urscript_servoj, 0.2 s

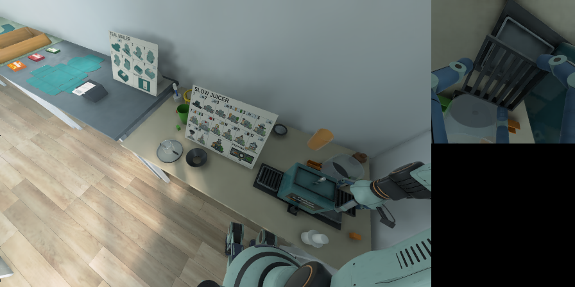R joints 40 21 124 13 29 -126, 275 -257 844, -1 1 -100, 26 97 0, 93, tips 0 -51 147, 50 27 147, -49 26 147. Torso joints 228. Base. Camera 43 226 1462, 52 12 -85, 23 -97 0
servoj([0.7043, 0.3635, 2.1613, 0.2221, 0.5093, -2.2024])
rq_move(88)
set_thumb([0.000, -0.051, 0.147])
set_index([0.050, 0.027, 0.147])
set_middle([-0.049, 0.026, 0.147])
set_torso([0.228])
set_base([0.000, 0.000, 0.0000])

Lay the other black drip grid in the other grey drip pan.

servoj([0.7019, 0.3876, 2.1730, 0.2462, 0.4625, -2.2252])
rq_move(115)
set_thumb([0.000, -0.044, 0.146])
set_index([0.030, 0.020, 0.146])
set_middle([-0.029, 0.020, 0.145])
